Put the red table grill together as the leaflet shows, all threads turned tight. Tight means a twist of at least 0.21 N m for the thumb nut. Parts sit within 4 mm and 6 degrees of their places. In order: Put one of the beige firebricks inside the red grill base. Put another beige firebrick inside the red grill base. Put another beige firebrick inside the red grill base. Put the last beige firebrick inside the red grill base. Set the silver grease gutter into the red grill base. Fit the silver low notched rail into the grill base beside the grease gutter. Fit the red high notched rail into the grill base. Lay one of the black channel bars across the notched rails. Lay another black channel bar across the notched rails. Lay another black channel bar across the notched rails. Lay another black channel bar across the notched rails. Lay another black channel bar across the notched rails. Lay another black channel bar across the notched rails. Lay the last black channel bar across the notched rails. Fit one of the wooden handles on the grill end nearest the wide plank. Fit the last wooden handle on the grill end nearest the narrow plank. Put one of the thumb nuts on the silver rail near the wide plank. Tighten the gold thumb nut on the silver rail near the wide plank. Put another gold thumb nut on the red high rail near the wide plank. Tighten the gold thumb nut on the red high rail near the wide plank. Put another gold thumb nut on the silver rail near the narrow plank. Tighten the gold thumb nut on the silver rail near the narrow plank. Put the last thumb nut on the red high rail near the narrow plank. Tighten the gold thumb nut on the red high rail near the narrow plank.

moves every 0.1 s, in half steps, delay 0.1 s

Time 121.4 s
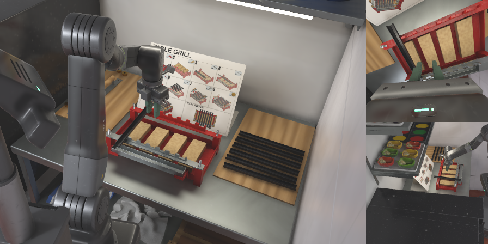C538 R490699516501600504572502431030e454590443

R593496463500536500500
R593500463500536500500
R592504461499538503500
R591504464499536503500
R594504465500536500500
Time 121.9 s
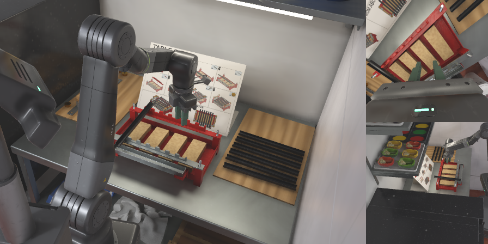C538 R516699506500600503545503411030e465592444

R593504463497536499500
R593502463498536501500
R591504464500538500500
R591504464500538500500
R591504464498536501500
